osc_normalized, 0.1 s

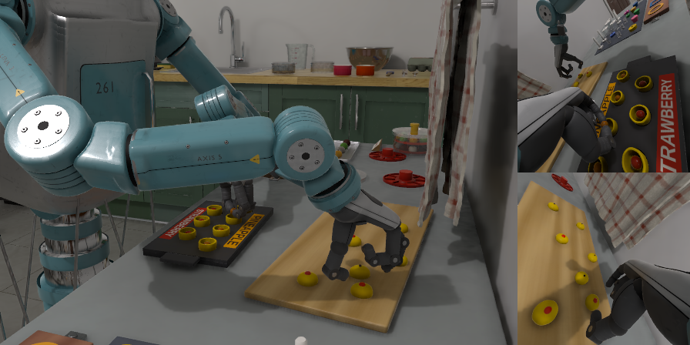R 658 -184 38, 0 0 -100, 76 65 0, 33, tips 16 14 109, 15 80 110, 6 43 74. L 393 -2 23, 0 0 -100, -77 64 0, 2, tips 17 -33 106, 19 -56 108, 7 -43 71. Base. Camera 724 -769 346, -33 90 -27, 94 35 -1

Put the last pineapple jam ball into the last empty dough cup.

[0.000, 0.000, -0.025, 0.000, 0.000, 0.000, 0.34, 0.000, 0.016, -0.009, 0.003, -0.016, -0.006, 0.000, 0.000, 0.000, 0.000, 0.000, 0.000, 0.000, 0.000, 0.000, 0.98, 0.000, 0.000, 0.000, 0.000, 0.000, 0.000, 0.000, 0.000, 0.000, 0.000, 0.000, 0.000]
